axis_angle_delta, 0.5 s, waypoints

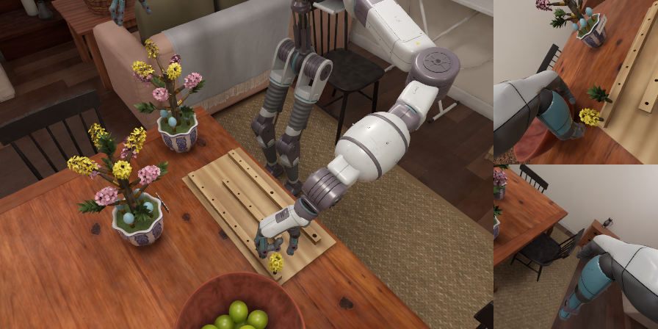R 469 -504 1114, 0 0 -100, 100 0 0, 119, tips 21 -14 152, 30 130 154, 6 130 155. L 711 639 934, 14 22 -96, -83 56 1, 35, tips 21 -20 153, 21 -96 155, 9 -54 93. Base. Camera 1083 948 1866, -42 -50 -76, -75 66 -1

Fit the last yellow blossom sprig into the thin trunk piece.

right position: 0.0 0.0 0.0
left position: -0.1 0.0 -5.4; rotation: -0.65 -0.72 -0.23 1.2; gripper: 3.4; thumb: 0.0 0.0 0.0; index: 0.0 0.0 0.0; middle: 0.0 0.0 -0.1
base: 0.0 0.0 0.0
